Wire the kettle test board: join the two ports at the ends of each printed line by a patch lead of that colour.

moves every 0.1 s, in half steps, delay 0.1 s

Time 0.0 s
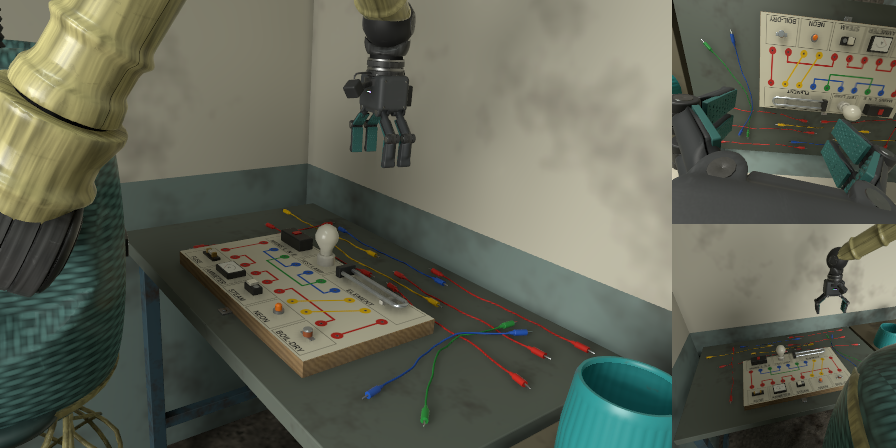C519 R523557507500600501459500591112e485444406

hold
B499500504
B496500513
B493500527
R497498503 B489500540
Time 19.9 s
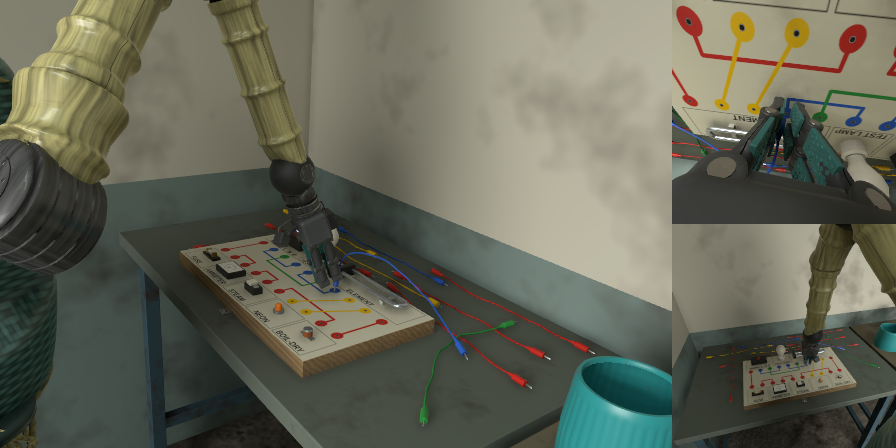C519 R503622525533593515459500591011e442458493

R501490504
R501498504
R501510504
R500514503
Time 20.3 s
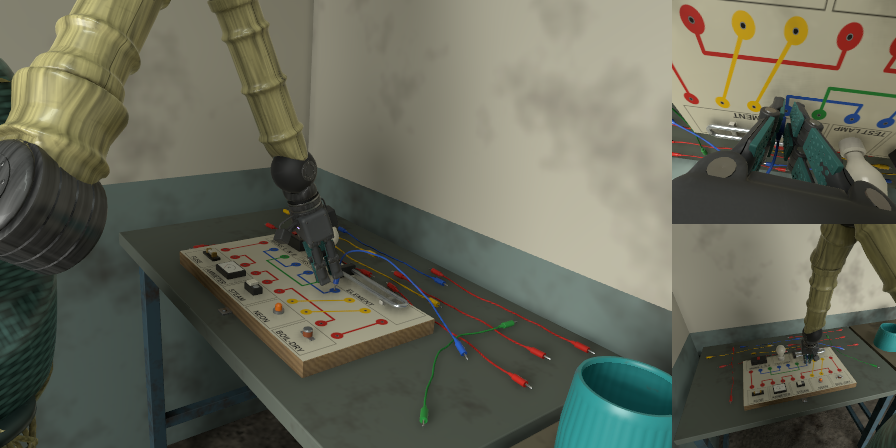C519 R503621526532594514459500591011e442458492

hold
R497506497
R499506499
hold
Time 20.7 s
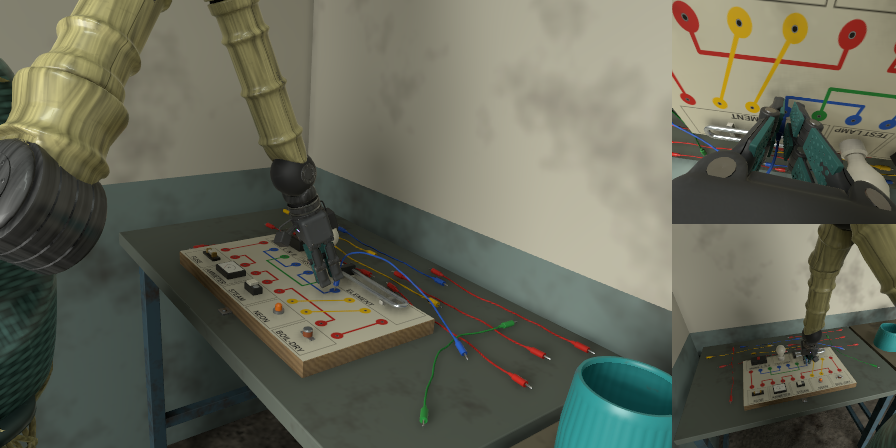C519 R504622526533593515459500591011e442459493

R499506499500500500500
R495508497503500492500
R492512497507500483500
R492514497
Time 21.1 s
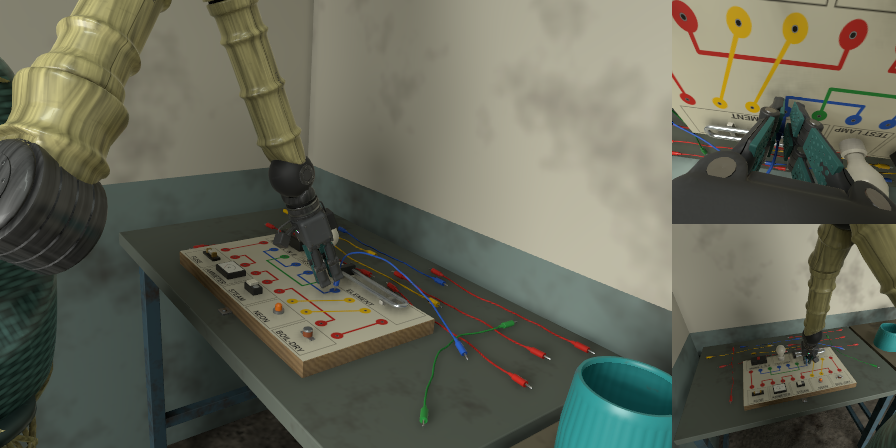C519 R503622526536592516459500591011e440459494

R496518498
R501522499
R501528499498500507500
R500532500495500510500
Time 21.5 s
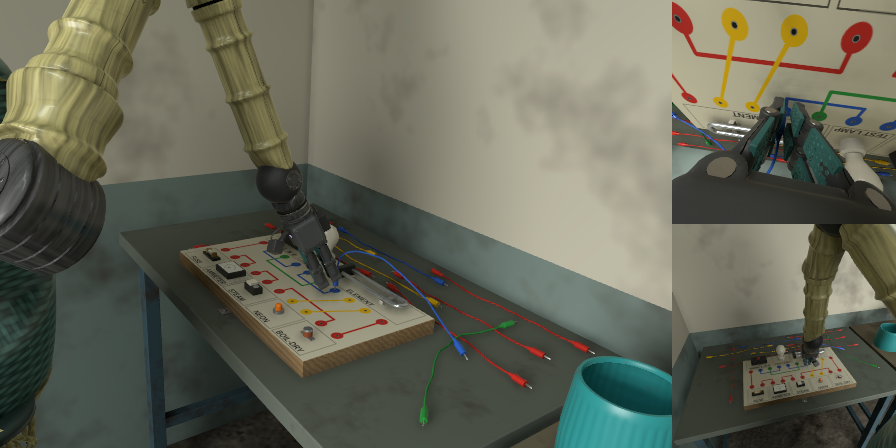C519 R503622526542589519459500591011e435461498

R499536499
R499538499
R499532499
R497522497495500507500
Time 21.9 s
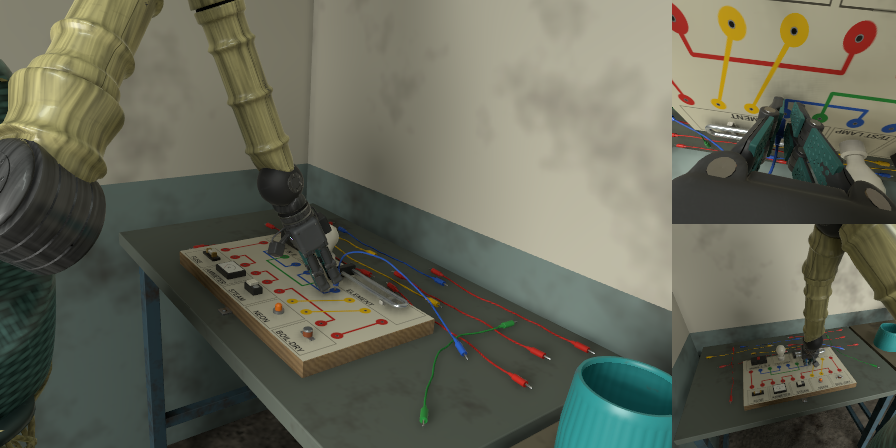C519 R503624526542589519459500591012e436462498

R495514497498500504500
R495510497
R496508498497500503513
R496508498
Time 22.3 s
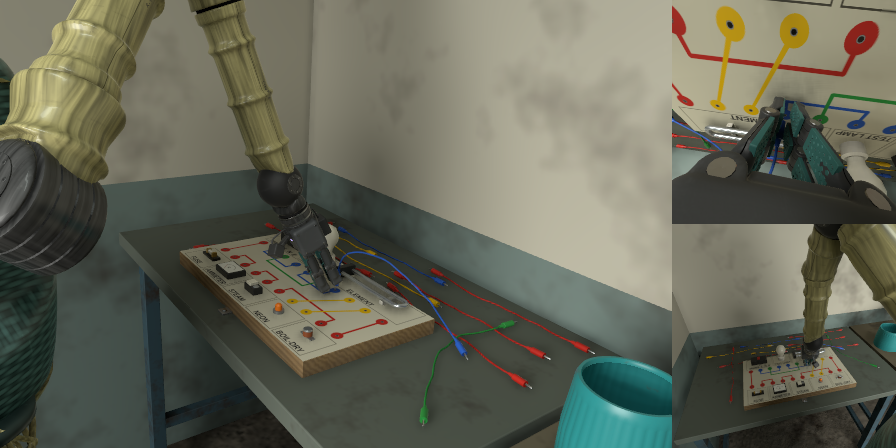C519 R503624526542589519460500591010e436462498

hold
hold
hold
hold
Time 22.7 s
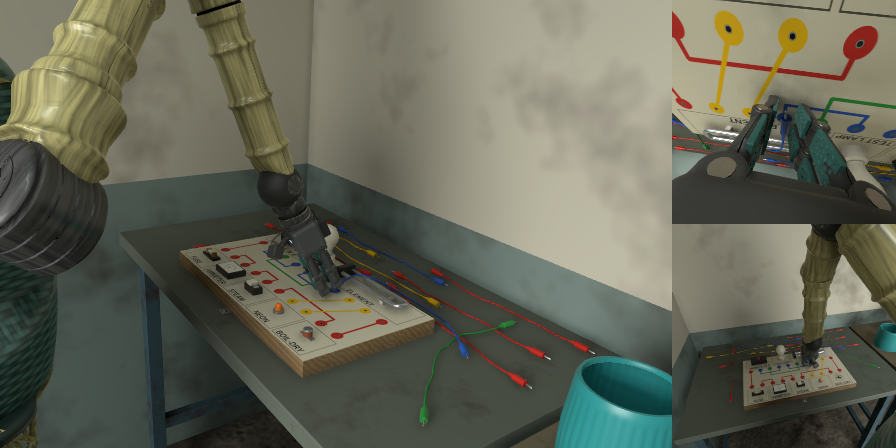C519 R502625526541589518460500591024e436463499

hold
hold
hold
hold
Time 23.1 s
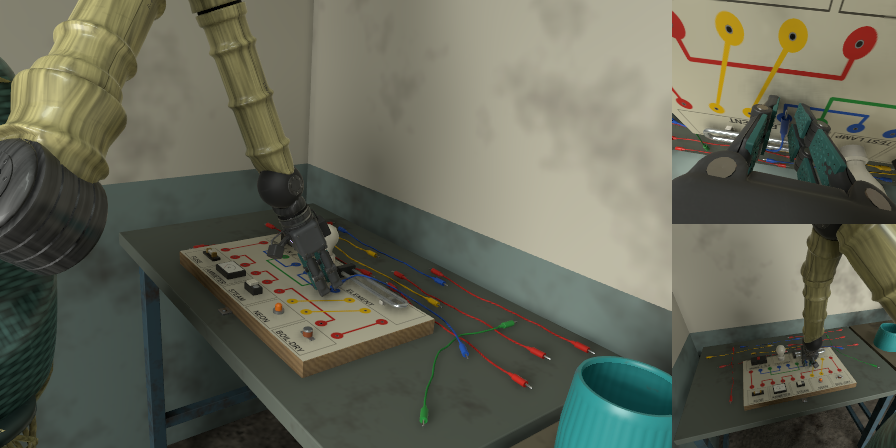C519 R502625526541590518460500591024e436463499

hold
hold
R501500499
hold
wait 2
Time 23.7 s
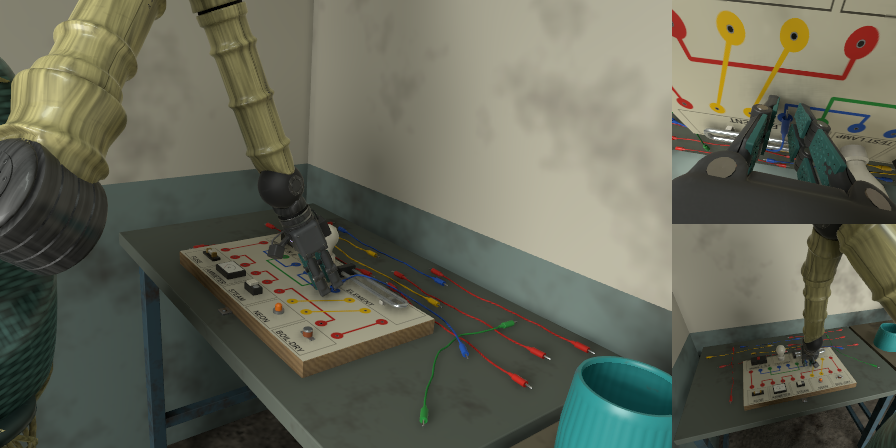C519 R503625526541590518460500591024e436463499

R497494500498500507500
R499490499495500515500
R501486499492500518500
R500488500492500518500
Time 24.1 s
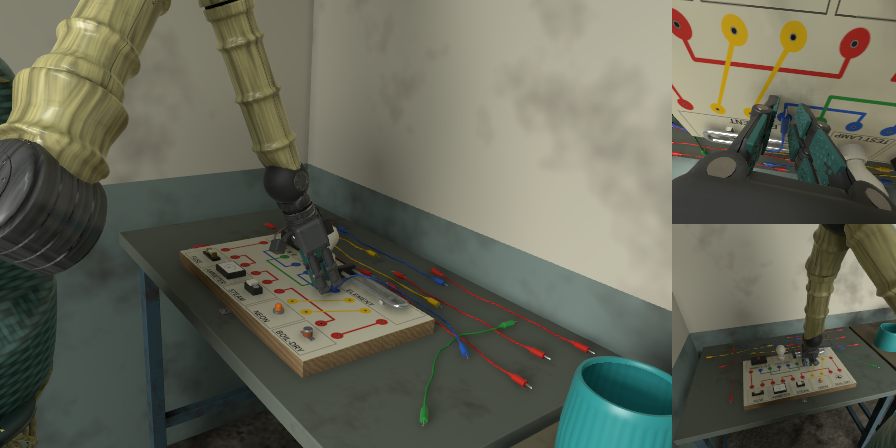C519 R502624525534593515460500591024e440461496

R499492501
R497498500498500504500
R499500499
hold
